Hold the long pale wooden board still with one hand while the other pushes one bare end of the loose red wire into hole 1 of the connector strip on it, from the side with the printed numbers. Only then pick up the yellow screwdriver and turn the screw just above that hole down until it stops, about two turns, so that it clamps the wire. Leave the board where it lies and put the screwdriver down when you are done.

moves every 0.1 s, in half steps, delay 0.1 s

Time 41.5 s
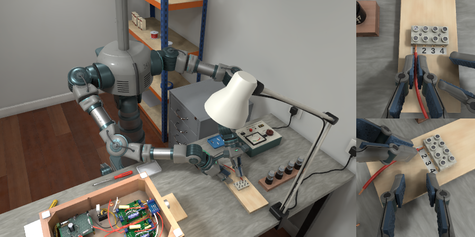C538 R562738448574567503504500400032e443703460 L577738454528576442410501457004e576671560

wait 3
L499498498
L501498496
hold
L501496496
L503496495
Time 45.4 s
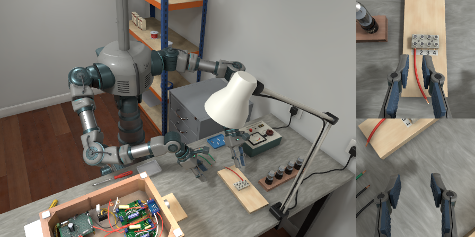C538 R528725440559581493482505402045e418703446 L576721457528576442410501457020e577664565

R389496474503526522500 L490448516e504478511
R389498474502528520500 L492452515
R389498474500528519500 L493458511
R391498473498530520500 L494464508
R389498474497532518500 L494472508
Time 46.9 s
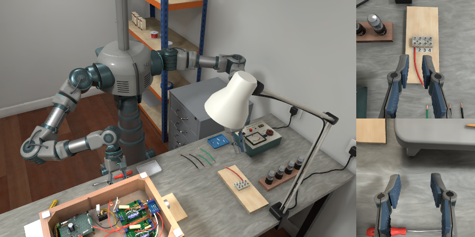C538 R441725420510589455413485453045e358695446 L574707461528576442410501457020e578659570

R390496476495534497500
R392496477494534495500
R392496477496532493500
R392496477498532492500
R392494477498532492500
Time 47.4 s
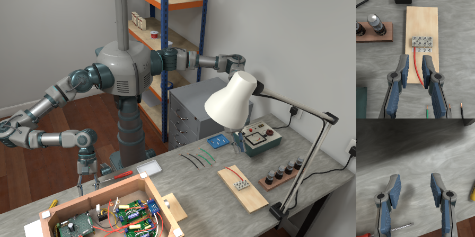C538 R412724413500586450402489482045e334677457 L574707461528576442410501457020e578659570

R395494478500532492500
R394492476500530492500
R397490478500530492500
R406490481501526491500
R426492485502520493500e494436527
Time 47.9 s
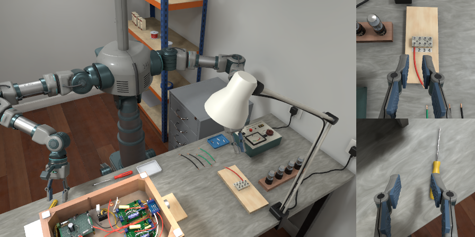C538 R385723407493587450400497509045e324642467 L574707461528576442410501457020e578659570

R453494491501514496500
R479496498
hold
R501496502
hold
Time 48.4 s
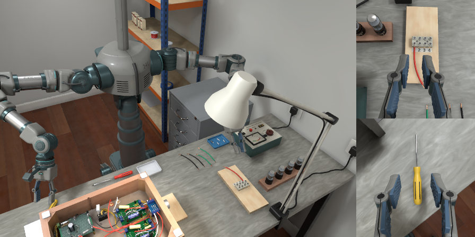C538 R379723405492587451401500515045e323637470 L574707461528576442410501457020e578658570

hold
hold
R503498503
R504498505 L501496504
hold
hold
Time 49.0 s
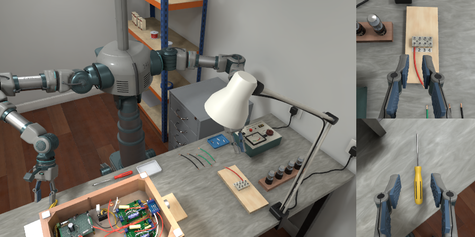C538 R379723405492587451401499515045e323638469 L574707461528576442410501457020e578658570

hold
R497510497500500500493
R495526491
R494544487
R491554484500502500500
R491556484497502499500
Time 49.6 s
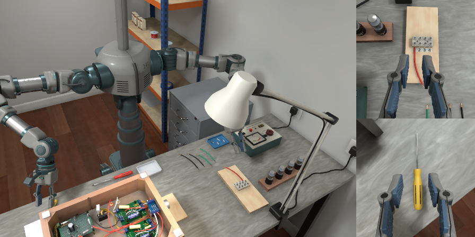C538 R378730403492587452401499515038e323645467 L574707461528576442410501457020e578658570

R493550485
R495538491
R498524494
R500512500500500500500
hold
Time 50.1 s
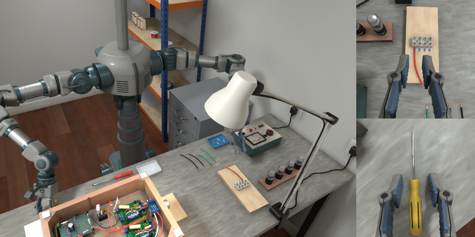C538 R377741400492587451401500516039e324652465 L574707461528576442410501457020e578658570

hold
hold
R501504502501500497490 L498498501
R501504502501500497490
R501504502499500498490
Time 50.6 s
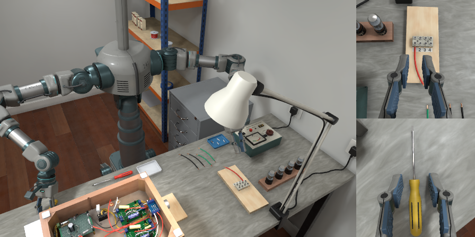C538 R376741400491587451401499516035e324652465 L574707461528576442410501457020e578658570

R503506501499500498470
hold
hold
hold
hold
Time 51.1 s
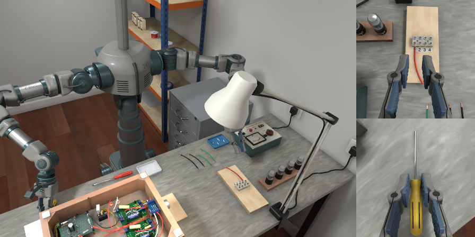C538 R376741400491586450401499516017e324652465 L574707461528576442410501457020e578658570

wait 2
R502484499 L482492502499500503526
R503462501 L463488501497498505500
R509430503501500497500 L438480503496496508500
R525418513505500494500 L420476504495496510500
R554430525511500488500 L409474505493496513500
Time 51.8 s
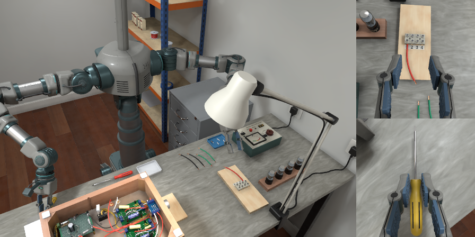C538 R378731400493587451401501516017e323645467 L564705461526576441410496456046e578658567

R584452535516500483500 L407474504494494514500e495492464
R600464540519500479500 L404474501495494516500
R603468541520500477500 L404472501495492516500
R601468542520500477500 L406472500495492518500
R602468544519502479500 L404474501495492518500
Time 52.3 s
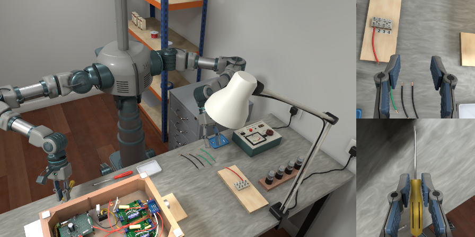C538 R402720409509594466403515518017e326659462 L538698461520576438415481451046e576657556

R603468541519502481500 L404474501493492519500e481494439
R603470541521500479500 L404474501494492521500e478492438
R601470542521500479500 L406472502494490521500e476496436
R602468544521500481500 L403474505494490521500e470500432
R603466541521500481500 L403474505492490521500e463502430
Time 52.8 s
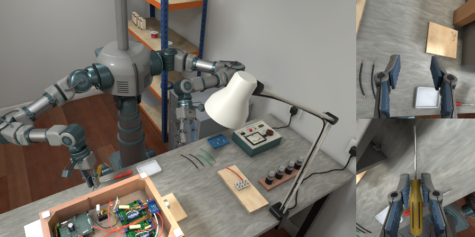C538 R429712420526595483407529523017e343682450 L512691460511575435425463445046e570656539

R603468541521502481500 L403476505491490519500e461504428
R602468544523502480500 L403476505491492519500e455502428
R599468542524500482500 L404476507491492518500e448500428
R599466542522500483500 L406476508490492516500e444500429
R594468540520502483500 L414478508490492514500e444502436
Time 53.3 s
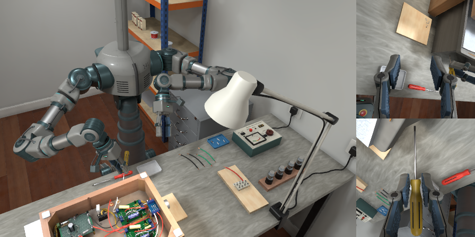C538 R456705431541591503413538531017e367693441 L485685461505571430438447442046e557656519

R575476533517500486500 L433482506493494511500e449502449
R553480523512500490500 L451486505494496508500e467502466
R527488513506500494500 L474492504e483498484
Le497504497
hold
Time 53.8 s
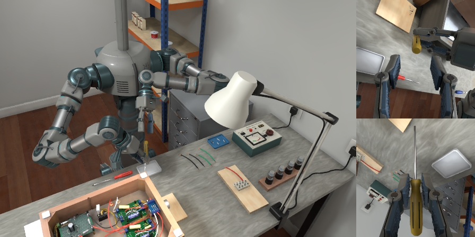C538 R471700436549586513417542536017e378696439 L472682461503567426444440443046e548655511

hold
hold
L501506491503500501488
L502514479505500503500
L503522468505498503500
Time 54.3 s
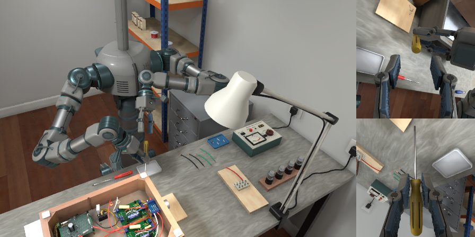C538 R471700436549586513417542536017e378696439 L472683459502568427445440442037e548657511

L501528464504498501500
R501496504 L500530466
L501530470
L502526472e500514500
L502522479
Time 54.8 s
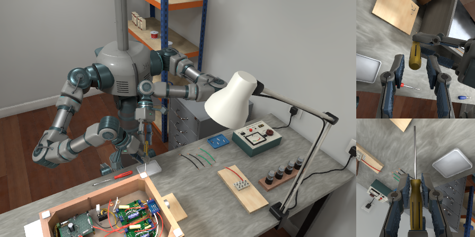C538 R471700437549586513417542536017e378696439 L472692450503571429445442440034e547662510

L501510489
hold
hold
L501496504500500500466
hold
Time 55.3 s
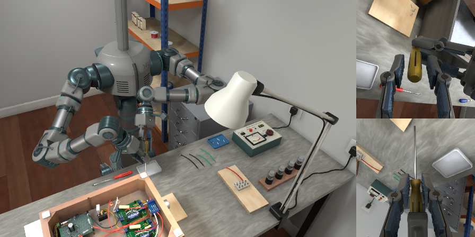C538 R471700437549586513417542536017e378696439 L472694447502570429445441440032e547663510

hold
hold
hold
hold
R501498502500500500522
hold
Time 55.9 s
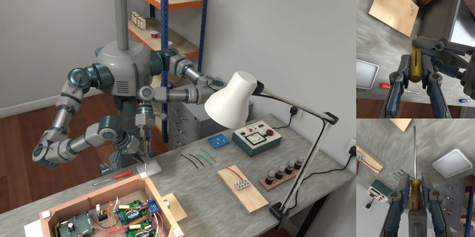C538 R471700436549586513417542536019e378696439 L472694447502571429445442440015e547662510

hold
hold
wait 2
R494488502
R485472500
R476454497
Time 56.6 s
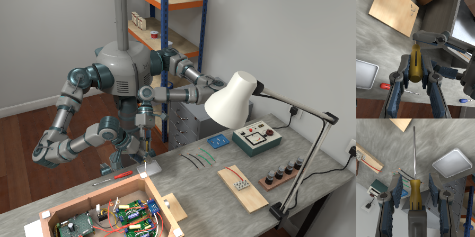C538 R470699436549586513417542536040e377694439 L472694447502570429445442440015e547662510

R467436494
R465434494 L511498501503498501500
R469446495 L529498499508494504500
R492470500496496499492 L554498498514488506500
R521496508491488497500 L579500497521482508500
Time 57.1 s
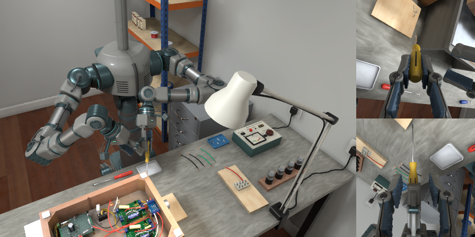C538 R462685434550586513417543536040e374688437 L476694447503573432448443436015e550663512

R549516516484478495500 L596502493526478509500
R570528522477468493500 L605500493526476511500e537490537
R584536526470460491500 L605500495528474510500
R588542527467458489500 L603498495528474508500
R589544525467456489500 L603498495526474509500
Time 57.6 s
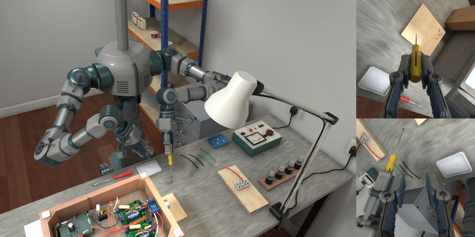C538 R478692439552585510415552503032e387692436 L503696445508588454469458415015e559661522

R588546521467456489500 L603500495526474509500
R589546518467456489500 L603500495526474509500
R589546516467458489500 L603498495523474507500
R591544516467458487500 L604498497521474508500
R592542513467456487500 L602500500519476507500
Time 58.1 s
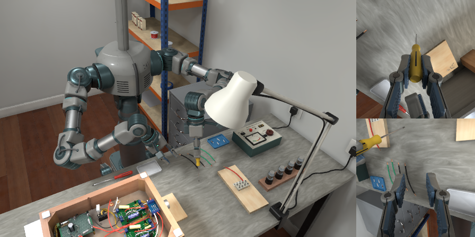C538 R503705443556583507428553455032e403697439 L531696443508597478494478403015e562659525

R594540513466458485500 L603500501516478505500
R594536513464460486500 L603500501514480506500
R593532511464460486500 L601500502513482507500
R593530511464460486500 L601500502510486505500
R595528510462462485500 L601502502508488504500
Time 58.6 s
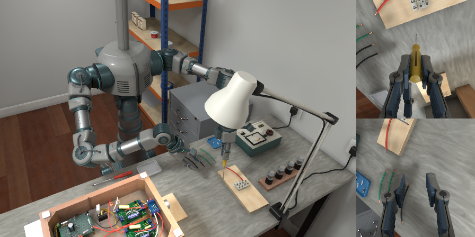C538 R528716446562578506459538417032e420697443 L559697443503600494514494401015e561657525

R595526510461464483500 L595502504508488504500
R593522511461464483500 L581500504505490503500
R591518511462466485500 L561498502503494501500
R580514509466470485500 L536498501
R561512506475478487500
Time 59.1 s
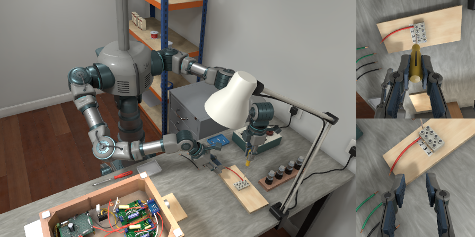C538 R554723449570571503494510401032e438694450 L582699444498600500522500403015e557654520

R535504504485488492500
R511498503492496496500
hold
R496498499
hold
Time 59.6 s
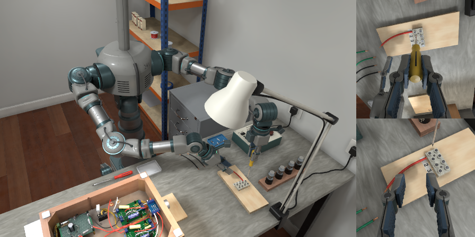C538 R561725450573568502503500400032e441693452 L583699444499600500522500402015e557654520

hold
hold
R494496500 L492496502
hold
L495496504
R496496501
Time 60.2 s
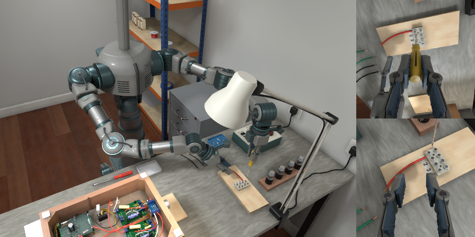C538 R561725450573568502502500400032e441694452 L582699444499600500522500402015e557654520

hold
R496498501
R499512498500498500500 L493502504
R501528496 L492508507
R503544495500498500500 L494506506
